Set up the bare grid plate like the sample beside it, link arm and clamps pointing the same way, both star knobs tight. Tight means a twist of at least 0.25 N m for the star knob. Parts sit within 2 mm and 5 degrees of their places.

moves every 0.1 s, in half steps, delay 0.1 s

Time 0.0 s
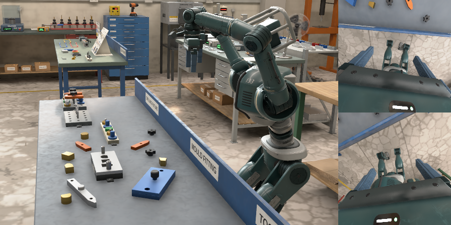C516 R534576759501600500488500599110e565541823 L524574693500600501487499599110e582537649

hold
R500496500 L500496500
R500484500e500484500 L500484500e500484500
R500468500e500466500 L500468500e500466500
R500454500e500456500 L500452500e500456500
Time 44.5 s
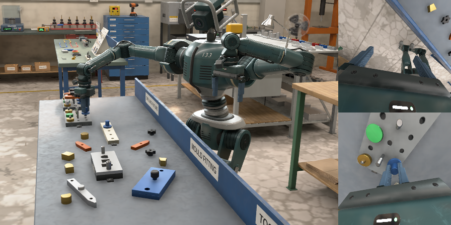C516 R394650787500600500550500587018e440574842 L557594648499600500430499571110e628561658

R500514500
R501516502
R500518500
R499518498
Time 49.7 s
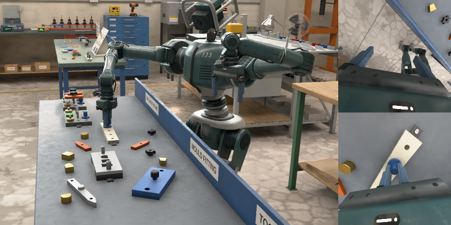C516 R427655751500600500549500587018e431572820 L557594648500600500430499571110e628561658

R500450500e504480509
R499434503e506472513
R498414504
R487414521
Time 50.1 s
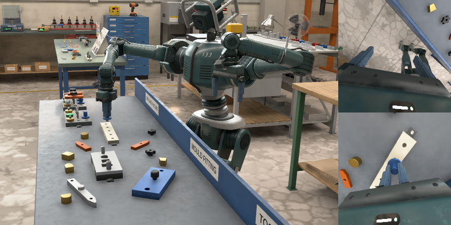C516 R427643751500600500549500587018e432568823 L557594648500600500430499571110e628561658

R468430548
R452456571
R442480583
R440494586
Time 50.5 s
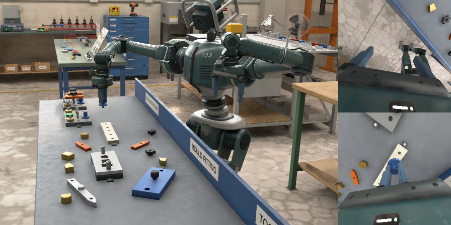C516 R419630762500600500549500587018e436567833 L557594648499600500430499571110e628561658

R438498588
R438500588
R438500588
R438500588
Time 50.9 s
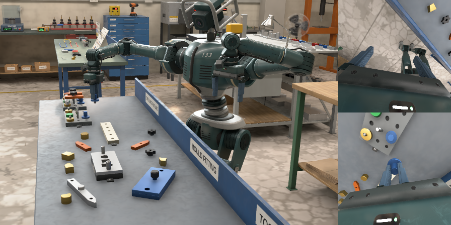C516 R406630780501600500549500587018e441572845 L557594648499600500430499571110e628561658

R440502586
R442510585
R442522583501502502500
R453544566
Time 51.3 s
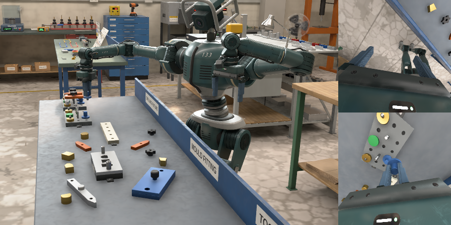C516 R394631799501600500549500587018e446575851 L557594648499600500430499571110e628561658

R473570538
R488580515
R497568502
R500544500
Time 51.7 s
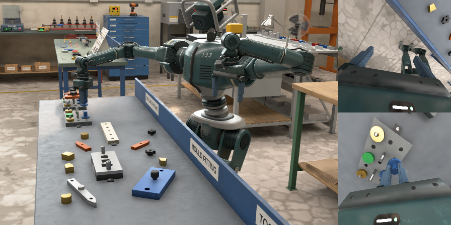C516 R388645806500600500550500587018e446577852 L557594648499600500430499571110e628561658

hold
hold
hold
hold
